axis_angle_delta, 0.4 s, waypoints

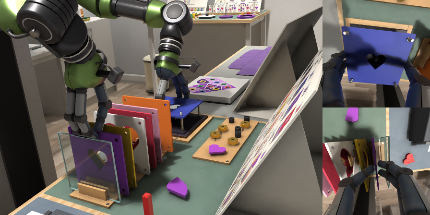R 407 -162 138, 0 -7 -100, -1 -100 7, 7, tips 0 -12 146, 12 11 147, -12 11 146. L 398 173 61, 0 2 -100, 1 -100 -2, 125, tips 0 71 146, 12 -71 146, -12 -71 146. Base. Camera 850 -637 414, -48 80 -36, 87 49 -8

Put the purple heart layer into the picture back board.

right position: 0.0 0.0 0.0; gripper: 0.0; thumb: 0.0 0.5 0.0; index: 0.0 -0.5 0.0; middle: 0.0 -0.5 0.0
left position: 0.0 0.0 -0.5; rotation: 0.04 -0.78 0.62 0.1; gripper: 11.0; thumb: 0.0 -3.4 0.5; index: 0.0 2.9 0.6; middle: 0.0 3.1 0.5
base: 0.0 0.0 0.0
